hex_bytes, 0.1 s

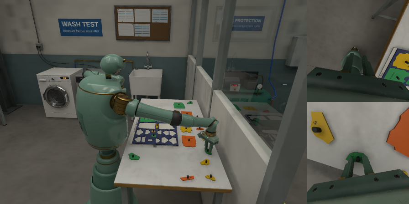R 392 811 1085, 0 100 0, -55 0 84, 26. L -315 702 1708, -1 100 1, 100 1 -7, 26. Base. Camera 827, 0 39 92, 100 -1 0

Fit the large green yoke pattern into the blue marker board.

8038047FE800800800C2E800800800800800800C31800800800
